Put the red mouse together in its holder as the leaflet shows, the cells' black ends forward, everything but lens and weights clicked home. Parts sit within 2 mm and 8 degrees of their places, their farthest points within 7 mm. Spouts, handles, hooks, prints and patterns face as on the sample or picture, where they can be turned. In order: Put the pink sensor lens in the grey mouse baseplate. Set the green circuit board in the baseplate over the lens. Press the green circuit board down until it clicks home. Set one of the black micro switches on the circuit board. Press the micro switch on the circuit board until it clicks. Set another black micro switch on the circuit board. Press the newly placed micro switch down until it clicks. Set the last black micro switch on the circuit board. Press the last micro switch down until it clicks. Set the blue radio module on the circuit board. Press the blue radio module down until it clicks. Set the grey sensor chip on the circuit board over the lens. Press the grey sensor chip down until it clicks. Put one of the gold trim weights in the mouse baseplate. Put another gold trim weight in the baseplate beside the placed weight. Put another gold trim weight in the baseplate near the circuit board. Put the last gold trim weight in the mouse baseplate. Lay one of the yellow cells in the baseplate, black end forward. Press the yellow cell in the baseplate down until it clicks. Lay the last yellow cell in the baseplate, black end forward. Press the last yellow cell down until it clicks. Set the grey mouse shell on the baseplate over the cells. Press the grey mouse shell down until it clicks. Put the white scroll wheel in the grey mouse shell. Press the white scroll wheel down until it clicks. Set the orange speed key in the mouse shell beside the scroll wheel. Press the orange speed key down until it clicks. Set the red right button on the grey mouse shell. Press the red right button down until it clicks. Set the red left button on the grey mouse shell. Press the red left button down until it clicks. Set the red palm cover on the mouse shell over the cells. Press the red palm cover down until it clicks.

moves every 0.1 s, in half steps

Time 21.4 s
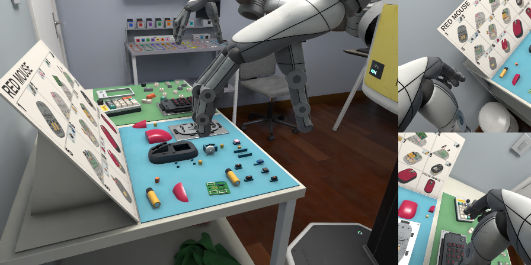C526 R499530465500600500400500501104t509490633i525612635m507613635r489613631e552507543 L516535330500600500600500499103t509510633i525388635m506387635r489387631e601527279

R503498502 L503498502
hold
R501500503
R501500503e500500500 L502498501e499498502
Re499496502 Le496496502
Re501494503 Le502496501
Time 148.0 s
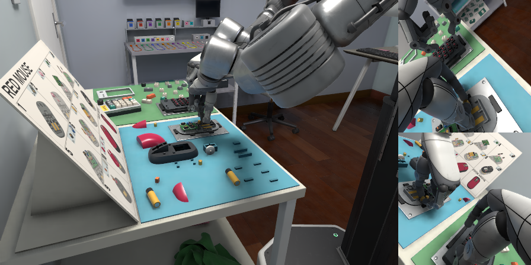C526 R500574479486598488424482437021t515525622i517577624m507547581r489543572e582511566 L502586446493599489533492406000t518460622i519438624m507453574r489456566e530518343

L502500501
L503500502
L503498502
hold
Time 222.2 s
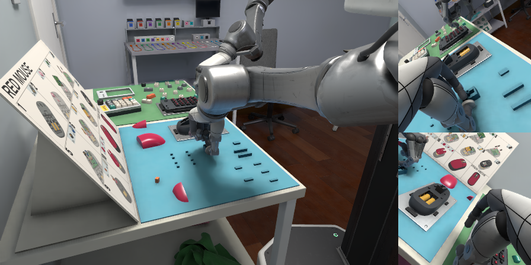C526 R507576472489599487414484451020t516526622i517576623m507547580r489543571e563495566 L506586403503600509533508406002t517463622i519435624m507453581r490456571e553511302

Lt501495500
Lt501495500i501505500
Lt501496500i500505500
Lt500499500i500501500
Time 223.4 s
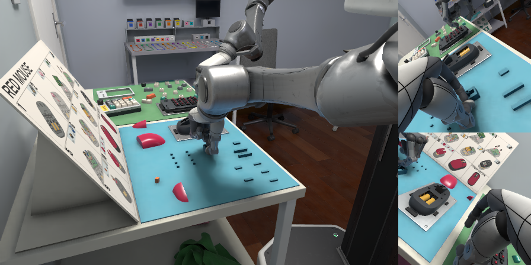C526 R507576472489599487414484451020t516526622i517576623m507547580r489543571e563495566 L506586403503600509533508406000t518459622i519440624m507453573r490456564e553511303

hold
hold
L501494498
L500486500
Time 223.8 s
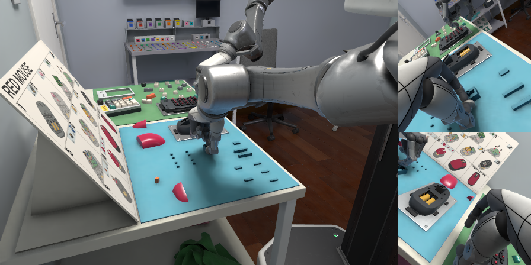C526 R507576472489599487414484451020t516526622i517576623m507547580r489543571e563495566 L505585403503600509533508406000t518459622i519440624m507453572r490455564e553511302

L500474504
L496464511499498502500
L488454525
L479448544500496500500
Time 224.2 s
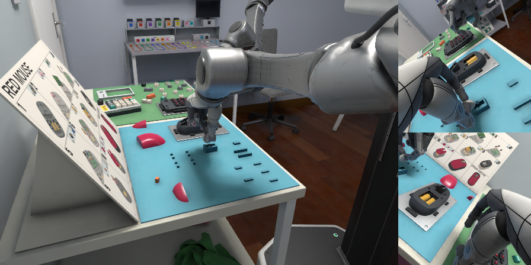C526 R507576472489599488414484451020t516526622i517576623m507547580r489543571e563495566 L503577407502600509534507406000t518459622i519440624m507453572r490455564e551509303

L469454561
L462464577500494500500
L458480584500492500500
L459496583500492500500
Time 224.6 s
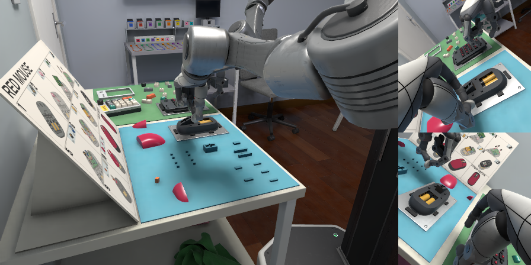C526 R507576472489599487414484451020t516526622i517576623m507547580r489543571e563495566 L495572424502600509538507408000t518459622i519440624m507453572r490455564e541512315

L463506571500494500500
L471510557501496503500
L480510539501496503500
L490510522
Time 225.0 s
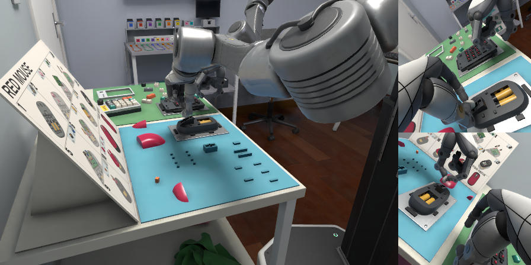C526 R507576472489599487414484451020t516526622i517576623m507547580r489543571e563495566 L489574434502600508541507409000t518459622i519440624m507453572r490455564e536517328

L497504510
hold
hold
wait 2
L502502497500498500500
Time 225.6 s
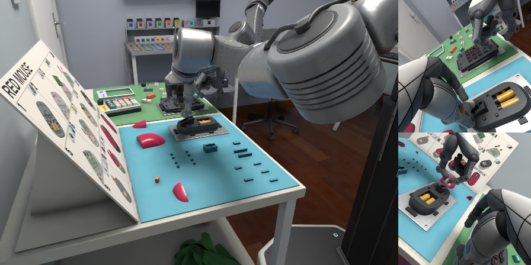C526 R507576472489599487414484451020t516526622i517576623m507547580r489543571e563495566 L488574436502600509541507409000t518459622i519440624m507453572r490455564e535518329

L502508497502498501500
L502514497503496502500
L503518495503494502500
L503518495503496502500
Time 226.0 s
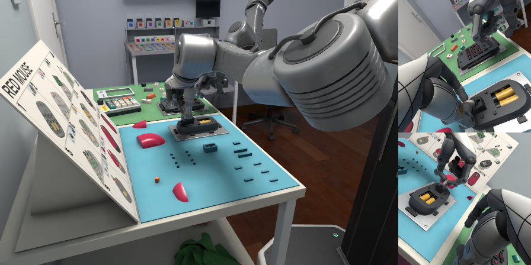C526 R507576472489599487414484451020t516526622i517576623m507547580r489543571e563495566 L488577435501599510544509411000t518459622i519440624m507453572r490455564e538521329

L502516497503496502500
L501510498
hold
hold
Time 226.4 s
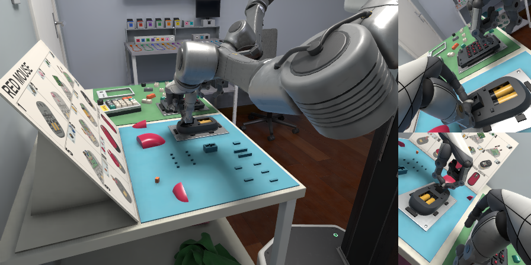C526 R507576472489599487414484451020t516526622i517576623m507547580r489543571e563495566 L488579435500599512545511412000t518459622i519440624m507453572r490455564e540523329

Lt500498500i500502499
Lt500500501i500501500
Lt500501500i500499500
hold
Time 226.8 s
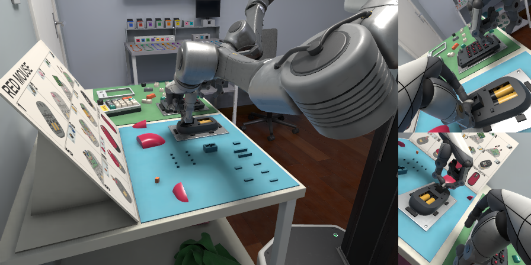C526 R507576472489599487414484451020t516526622i517576623m507547580r489543571e563495566 L488579435500599512545511412000t518459622i519439624m507453572r490455564e540523329

Lt500502500i500499500
L504502498t500502500i500499500
Lt499505501i499496500
Lt499506501i499495500
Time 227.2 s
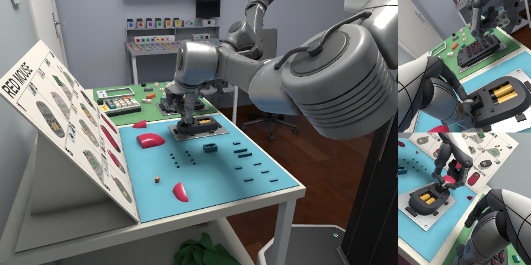C526 R507576472489599487414484451020t516526622i517576623m507547580r489543571e563495566 L488580435500599512545511412000t518460621i519438624m507453572r490455564e540523329

Lt499507501
Li500499500
L502498497t499506501
L502492497t499505502
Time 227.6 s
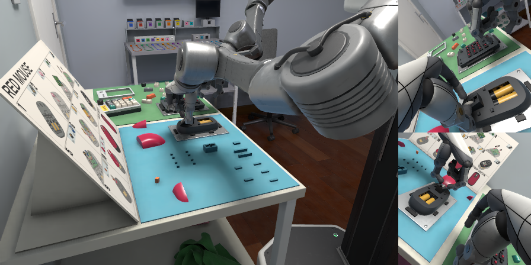C526 R507576472489599487414484451020t516526622i517576623m507547580r489543571e563495566 L488580435500599512545511412004t517465621i519434624m507453572r490455564e540523329

L503486499t499503501m500500501r500500501
L503484499t500498500m500500504r500501504
L501488498m500500506r500501505
L501492498m500500506r500501505
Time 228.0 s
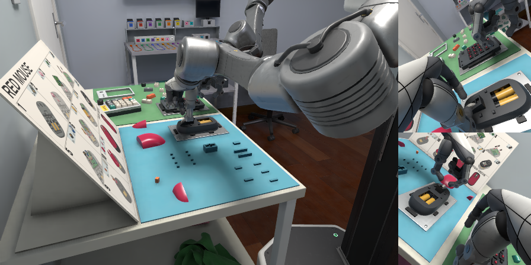C526 R507576472489599487414484451020t516526622i517576623m507547580r489543571e563495566 L489577435500599512545511412006t517466622i519434624m507454576r490456567e540522329

Lt500498500m500500502
Lm500499502r500500502
hold
Lt500502500i500497500
